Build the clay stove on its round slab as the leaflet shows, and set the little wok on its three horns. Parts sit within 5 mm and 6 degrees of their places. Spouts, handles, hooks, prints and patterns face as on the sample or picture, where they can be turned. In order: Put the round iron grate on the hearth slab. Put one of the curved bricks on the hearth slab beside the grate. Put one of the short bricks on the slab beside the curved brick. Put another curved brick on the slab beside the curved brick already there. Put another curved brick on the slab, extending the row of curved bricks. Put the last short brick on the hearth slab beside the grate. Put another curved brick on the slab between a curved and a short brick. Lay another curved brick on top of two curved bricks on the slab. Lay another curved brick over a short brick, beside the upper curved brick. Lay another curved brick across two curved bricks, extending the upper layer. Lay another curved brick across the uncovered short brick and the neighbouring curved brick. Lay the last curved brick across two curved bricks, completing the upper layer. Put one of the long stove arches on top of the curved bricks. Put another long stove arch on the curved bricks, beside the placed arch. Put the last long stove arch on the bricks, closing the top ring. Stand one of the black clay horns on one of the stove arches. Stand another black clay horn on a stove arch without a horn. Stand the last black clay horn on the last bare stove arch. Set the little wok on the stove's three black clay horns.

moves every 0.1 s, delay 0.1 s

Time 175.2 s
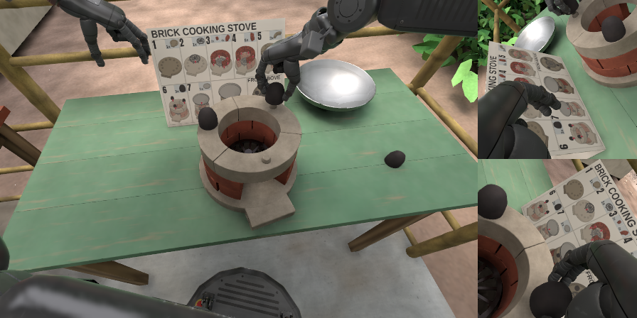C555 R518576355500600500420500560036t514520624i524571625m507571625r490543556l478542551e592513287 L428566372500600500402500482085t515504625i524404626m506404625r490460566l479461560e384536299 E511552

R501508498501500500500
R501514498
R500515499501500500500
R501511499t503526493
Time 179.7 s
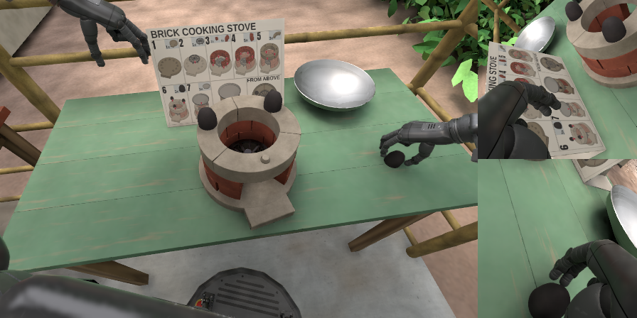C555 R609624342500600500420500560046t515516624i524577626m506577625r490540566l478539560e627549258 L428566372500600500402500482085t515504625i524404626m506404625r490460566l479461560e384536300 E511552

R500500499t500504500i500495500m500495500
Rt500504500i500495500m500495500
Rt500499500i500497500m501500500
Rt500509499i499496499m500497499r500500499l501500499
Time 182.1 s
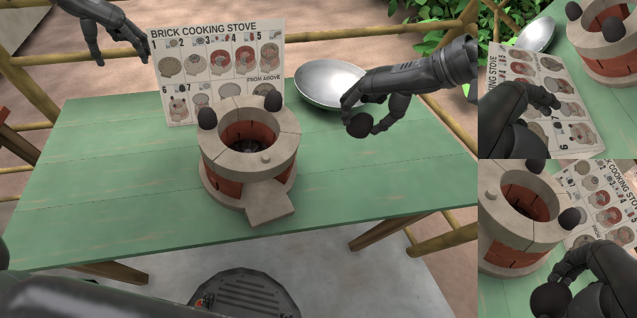C555 R555573327500600500420500560036t515521624i524571626m506571625r490542556l478542551e625521253 L428566372500600500402500482085t515504625i524404626m506404625r490460566l479461560e384536300 E511552

R438476482e475468520
R438483482e470466521
R437492481e464466524
R439501482e461470525
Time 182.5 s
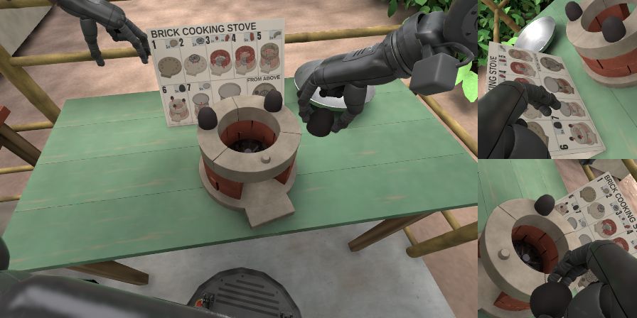C555 R531565320500600500420500560036t515521624i524571626m506571625r490542556l478542551e616508261 L428566372500600500402500482085t515504625i524404626m506404625r490460566l479461560e384536300 E511552

R448513484e462477524
R461524487
R478527492
R491523496
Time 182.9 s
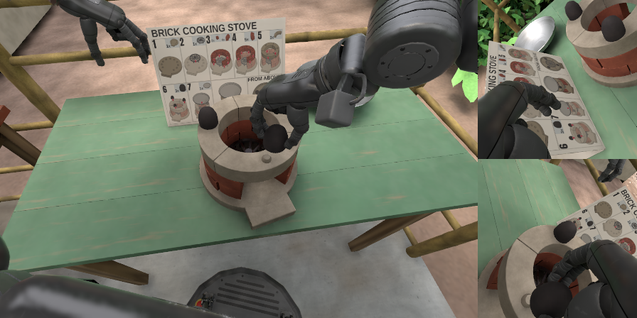C555 R513569315501600499420501560036t515521624i524571626m506571625r490542556l478542551e602499270 L428566372500600500402500482085t515504625i524404626m506404625r490460566l479461560e385536300 E511552

R498514498
hold
hold
hold
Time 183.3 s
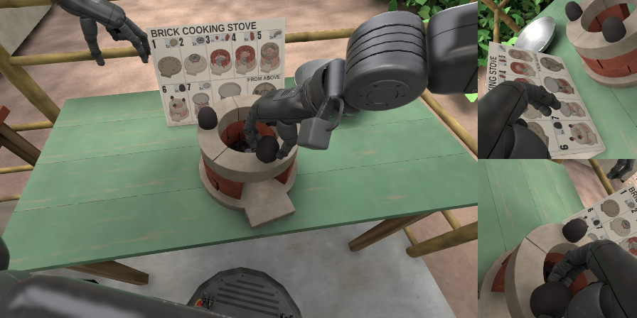C555 R510576314500600499420500560036t515521624i524571626m506571625r490542556l478542551e598499273 L429566372500600500402500482085t515504625i524404626m506404625r490460566l479461560e384536300 E511552

R501506499501500499500
R501513499
R501516498501500499500
R501513498e494499505
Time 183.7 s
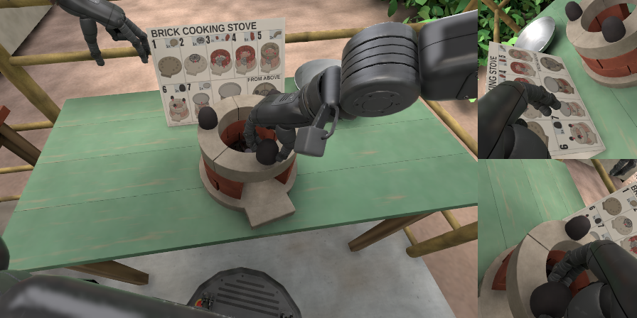C555 R510578314501600500420501560036t515521624i524571626m506571625r490542556l478542551e598499274 L428566372500600500402500482085t515504625i524404626m506404625r490460566l479461560e385536300 E511552

R501507498
hold
hold
hold
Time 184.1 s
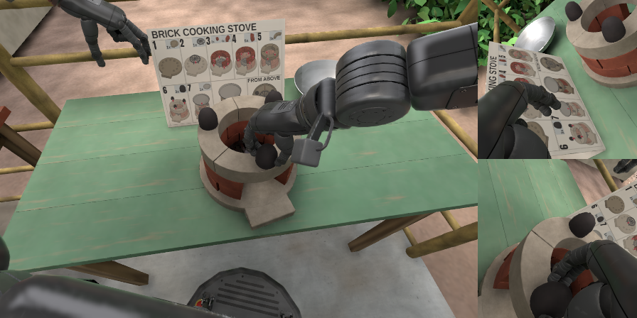C555 R510582314501600501420500560036t515520624i524571626m506571625r490542556l478542551e596499275 L429566372500600500402500482085t515504625i524404626m506404625r490460566l479461560e385536300 E511552

hold
Rt501513497i499493498m500493498
R502500499t499500500i500499500m500499500
Rt500499500i500501500m500501500
R501499499t500499500i500502500m500502500
R501498499t500499500i500503500m500503500
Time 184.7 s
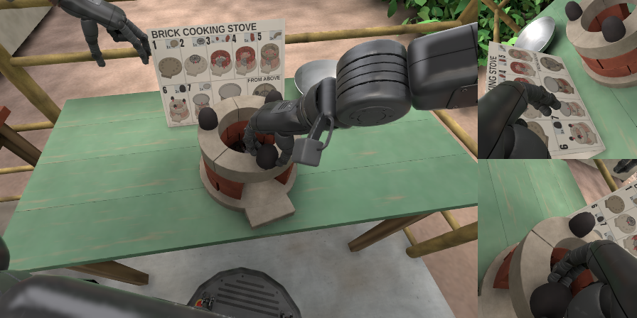C555 R511582315501600501420500560040t515518624i524572626m506572625r490542556l478542551e596499275 L429566372500600500402500482085t515504625i524404626m506404625r490460566l479461560e385536300 E511552

R501495499t500498500i500503500m500503500
R501486499t500493500i500509500m500508500r500500503l500498503
R501474499t500498500i500503500m500503500r500499504l500499503
R506459503501501501500t500495500i500507500m500506500r500497505l501498506
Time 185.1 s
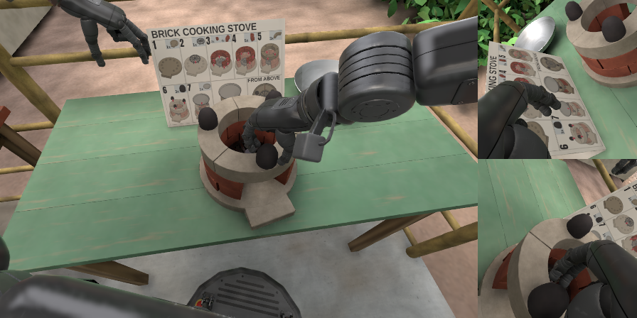C555 R511580314501600501420501560047t515515624i524576626m506577625r490542557l478542551e597499274 L429566372500600500402500482085t515504625i524404626m506404625r490460566l479461560e385536300 E511552

R513451507502503503500t500491500i500509500m500509500r500499506l501499504
R522454513504504505500t500486500i500515500m500515500l500500503e524501476
R526464515505505506500t500486500i500514500m500514500r500501503l500500502
R524474515504504505500r500500502
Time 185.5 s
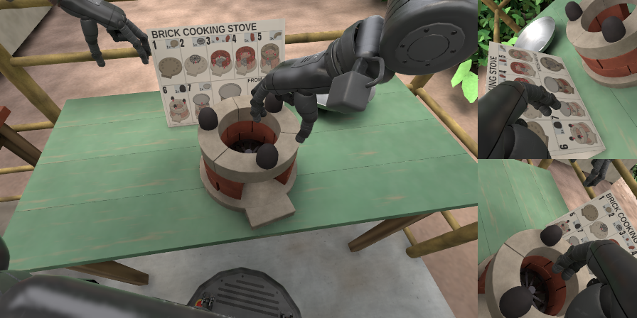C555 R516563318497600504422495563073t515503625i524591626m506591626r490540564l478540557e604498267 L429566372500600500402500482085t515504625i524404626m506404625r490460566l479461560e385536300 E511552

R519482512503504504500
R511490507l501500501
hold
hold
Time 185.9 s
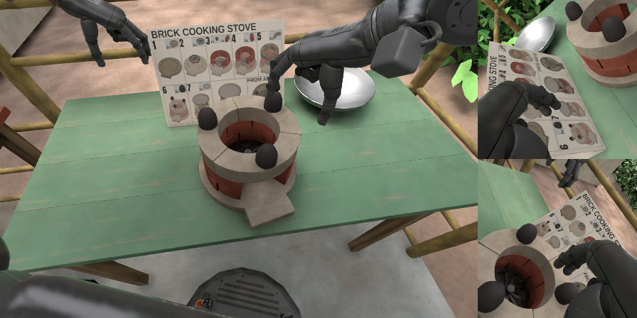C555 R522557323492599508425489566086t515496624i524597626m506596626r490540566l478540558e610501262 L428566372500600500402500482085t515504625i524404626m506404625r490460566l479461560e384536300 E511552

Rl500499501
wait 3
Rt500499500i499501500m500501500r500500501
Rt500497500i499504500m499503500r500499514l501499504
Rt500494499i498507499m498507500r498511539l501501526
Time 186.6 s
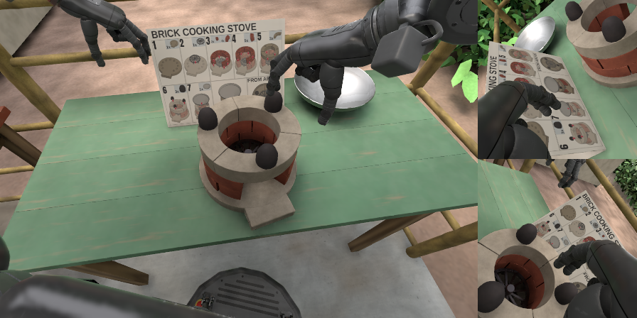C555 R522557323493599508425489566086t515496624i524597626m506597626r490540566l479539560e610501262 L428566372500600500402500482085t515504625i524404626m506404625r490460566l479461560e384536300 E511552

Rt500493499i498507499m498508500r495543553l497524546
Rm499507500r496567539l492559539
Rr499550516l492562516
Rr502527500l497537497
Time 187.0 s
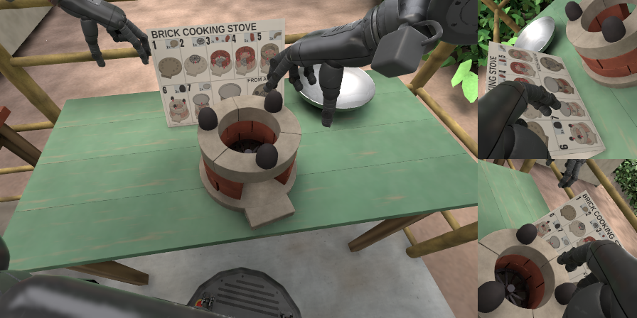C555 R522557323493599508425489566097t515489623i522605624m504604626r487564617l477549600e610501262 L429566372500600500402500482085t515504625i524404626m506404625r490460566l479461560e385536300 E511552

Rr502509498l500514494
R503499500501500501500t500507501i500498500m500497499r501500499l501496502
R511499505502502502500t500512501i500492500m500491499r500492499l500490504
R522498512504504504500t500515501i500490500m500488500r500489500l500490504
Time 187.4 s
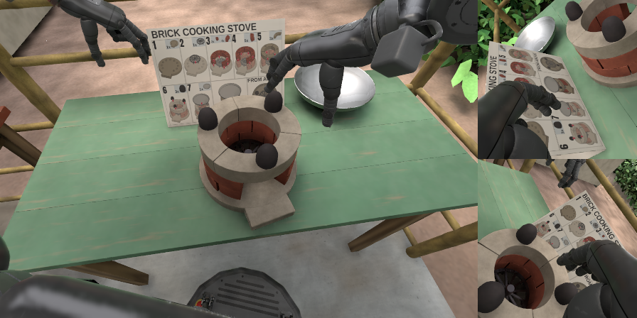C555 R522556323492599508425489566097t515490623i521603625m504606625r488605622l472600605e610501262 L428566372500600500402500482085t515504625i524404626m506404625r490460566l479461560e385536300 E511552

R535497522507506507500t500513500i500492499m500487500r500489500l500491502
R546497530509508510500t500512500i500491499m500487500r500488500l500489501e526525481
R553502535511510511500t500513500i500488500m500488500r500489500l500487500
R554509536512511511500t500513500i500487500m500488500r500489500l500489500
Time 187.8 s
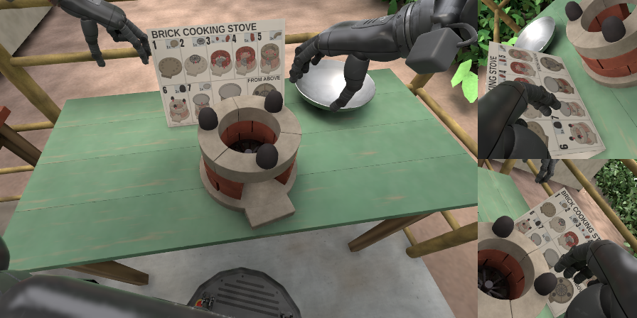C555 R533556331485597517432478569068t515507624i521590625m504590625r488590622l472585609e618508257 L429566372500600500402500482085t515504625i524404626m506404625r490460566l479461560e385536300 E511552

R553519536512511510500t500511500i500487500m499488500r500488500l500490500
R550528534512510509500t500509500i500488500m499488500r500488500l500495500
R546535531511509508500t500501500i500496500m500495500r500494500l500501500
R544539529511508507500t501508498i500495499m500498499r500495500l501500500e512540497
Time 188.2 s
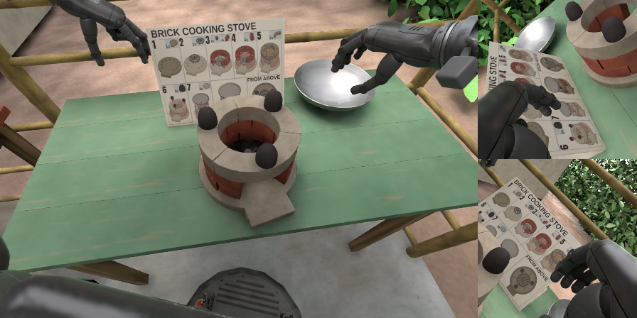C555 R552562346475591534446458573038t515521624i521574625m504575625r488575622l472572609e626520252 L428566372500600500402500482085t515504625i524404626m506404625r490460566l479461560e384536300 E511552

R543542529511508506500t500501500i500498500m500498500l500498500
R542542528511508506500t500503500i500496500m500496500r500496500
R535535523509507505500
R528527518507506504500t501507499i500497500m500499500
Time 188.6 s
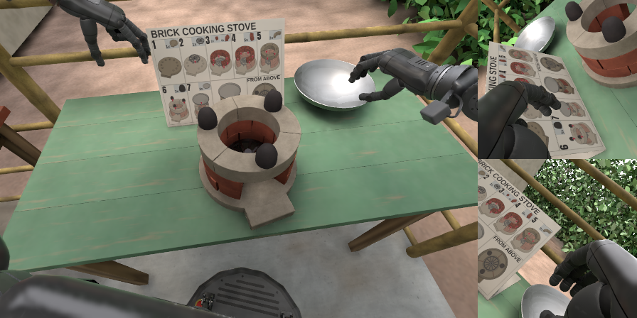C555 R568578358472583549458444571031t515525624i521569625m504571625r488570622l472571609e629534252 L428566372500600500402500482085t515504625i524404626m506404625r490460566l479461560e384536300 E511552

R523522516506504503500t502520495i500490498m500496499
R522522516506504503500t500502500i500499500m500499500e498521508
R522523516506504503500t499493502i500503501e501548499
R525525516507505503500t499488503m500501501e500547500
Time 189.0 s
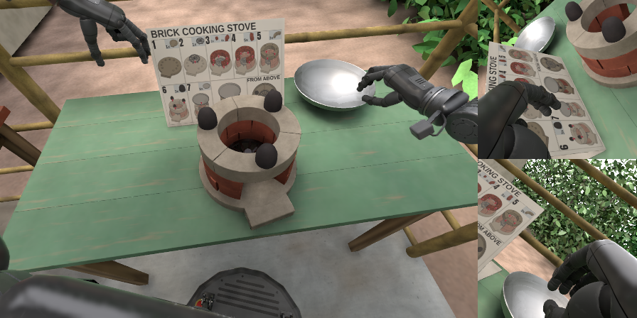C555 R577587365472577557465436569014t516537622i521563624m504568624r488568622l472570609e628540255 L428566372500600500402500482085t515504625i524404626m506404625r490460566l479461560e384536300 E511552

R528527516507506503500e496553499
R525528518508505503500t500498500e491556500
R525534516506506503500e486564498
R520532512505504502500e483555499
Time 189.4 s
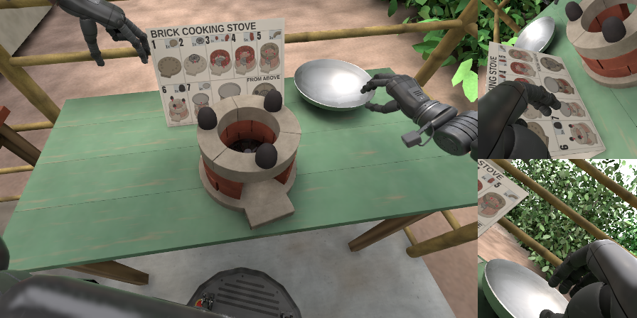C555 R587598373472570566473428565028t515526625i521568626m504568625r488568622l472570609e627560254 L428566372500600500402500482085t515504625i524404626m506404625r490460566l479461560e384536300 E511552

R513526507504503501500e483547498
R506515502e487534497
R501506500e448588491
Re464563492
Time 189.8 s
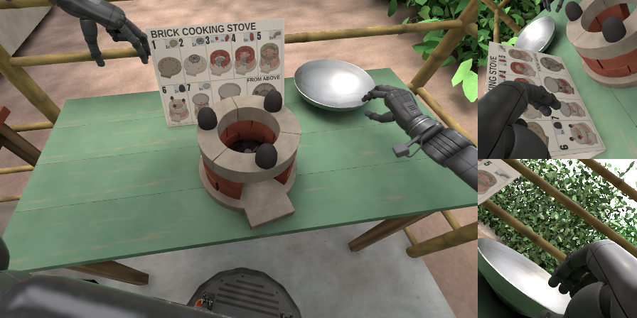C555 R593609377474566570478425562028t515526624i521568626m504568625r488568622l472570609e621578254 L428566372500600500402500482085t515504625i524404626m506404625r490460566l479461560e384536300 E511552

hold
hold
hold
hold
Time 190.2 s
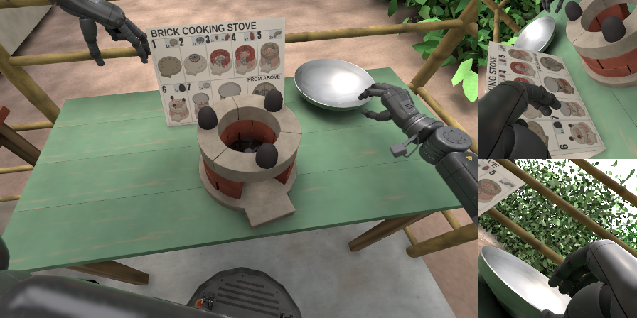C555 R590607377471564571476423559028t515526624i521568626m504568625r488568622l472570609e614592252 L428566372500600500402500482085t515504625i524404626m506404625r490460566l479461560e384536300 E511552

hold
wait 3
R500498499
R499498499
hold
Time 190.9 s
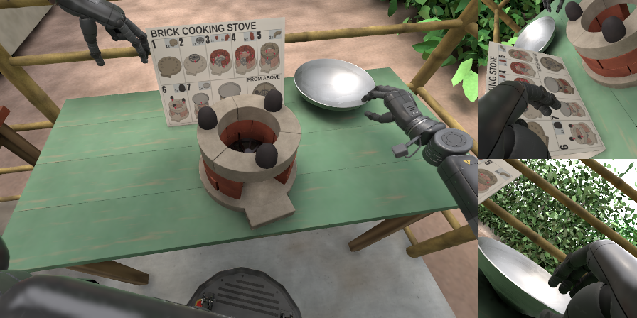C555 R593608377474566571477425562028t515526624i521568626m504568625r488568622l472570609e612594251 L428566372500600500402500482085t515504625i524404626m506404625r490460566l479461560e384536300 E511552

hold
hold
R499505505
R497511510
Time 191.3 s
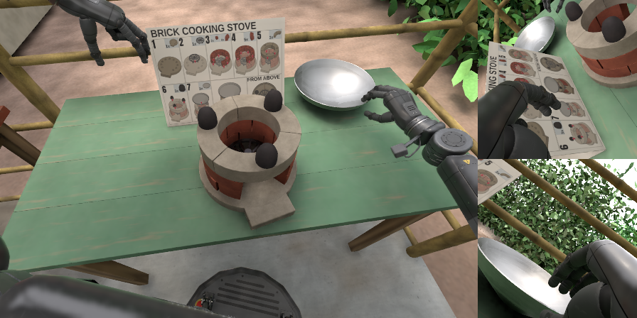C555 R593608377474566571477425562028t515526624i521568626m504568625r488568622l472570609e613594251 L428566372500600500402500482085t515504625i524404626m506404625r490460566l479461560e384536300 E511552

R495516517
R494518519t500503500i500496500m500497500r500497500l500497500
R493518519500501500500t500505500i500494500m500495500r500495500l500495500
R493516517t500505500i500493500m500495500r500494500l500495500
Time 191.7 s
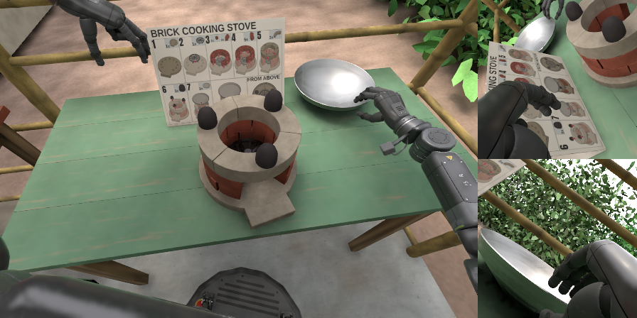C555 R591615384474566571477424562025t515527624i521566626m504567625r488567622l472569609e606597258 L428566372500600500402500482085t515504625i524404626m506404625r490460566l479461560e384536300 E511552

R495513514t500505500i500493500m500495500r500494500l500495500
R496510511t500504500i500493500m500495500r500494500l500495500
R497509508t500504500i500493500m500495500r500494500l500494500
R497506506t500505500i500493500m500495500r500494500l500494500
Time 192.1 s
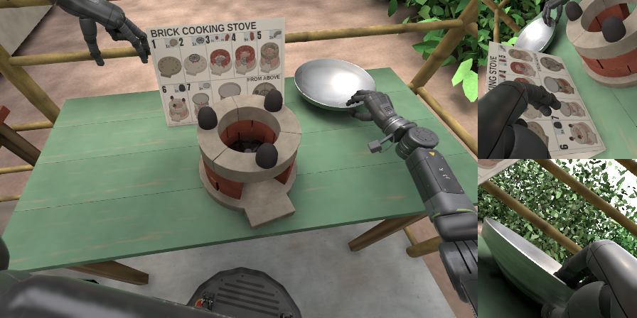C555 R589620389474566571478425562013t515532624i521558626m504561625r488560622l472563609e599599264 L428566372500600500402500482085t515504625i524404626m506404625r490460566l479461560e384536299 E511552

R499503503t500505500i500494499m500495500r500494500l501494500
R500501501t500505500i500498499m500494500r500495500l501494500
Rt500505500m500494500r500500499
R501501499499500500500t500508497i499493498m500499499r500498499l500494500
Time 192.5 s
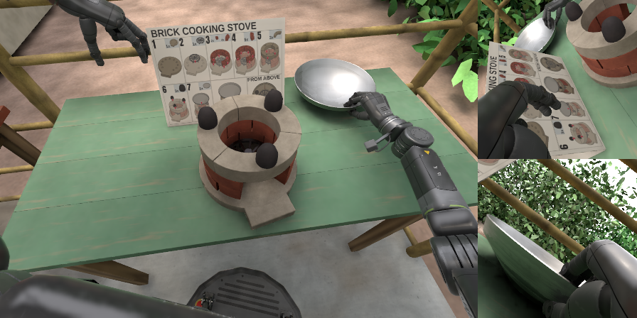C555 R588621391474565571478424562002t515537625i521553626m504554626r488554622l473554609e597599267 L428566372500600500402500482085t515504625i524404626m506404625r490460566l479461560e384536300 E511552

Rt502522490i498484494m501496496r500496498
Rt504534481i498477489m501492494l501498499
Rt505537479i498477488m501491495r501495498l501497499
Ri499477489
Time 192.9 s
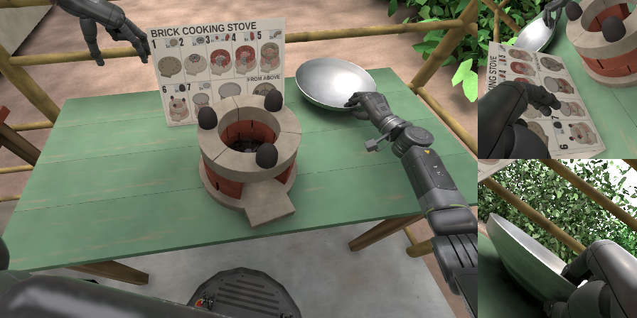C555 R588621391474566571477425562000t515539624i520552626m504552624r487553621l472552610e597598267 L428566372500600500402500482085t515504625i524404626m506404625r490460566l479461560e384536300 E511552

Rt505536480l501498499
Rm500493497l501497499
hold
hold
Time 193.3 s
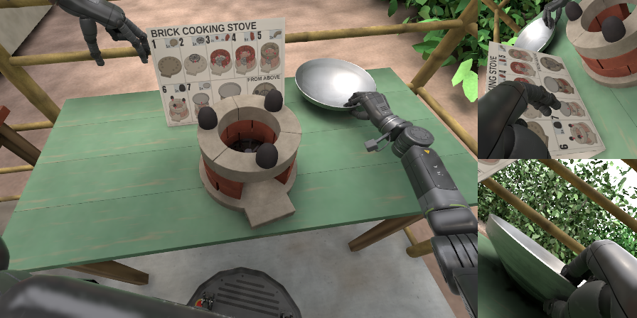C555 R588621391474566571477425562000t516539624i521551626m505552624r488552621l473551609e597598267 L428566372500600500402500482085t515504625i524404626m506404625r490460566l479461560e384536300 E511552

hold
R502498499501499500500
R502496498504497500500
R502492498509494500500
R502487498514491501500
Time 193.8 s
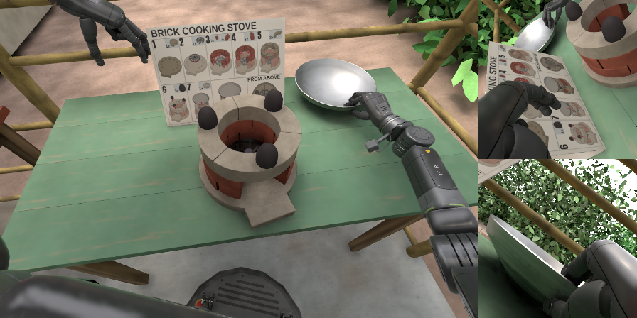C555 R588621391474565572475424560000t516539624i521551626m505552624r488552621l473551610e596598268 L428566372500600500402500482085t515504625i524404626m506404625r490460566l479461560e384536300 E511552

R502476496516490501500
R502462492513491501500i497476488m500495497r500499500
R501449485508493501500
R501446475503494501500
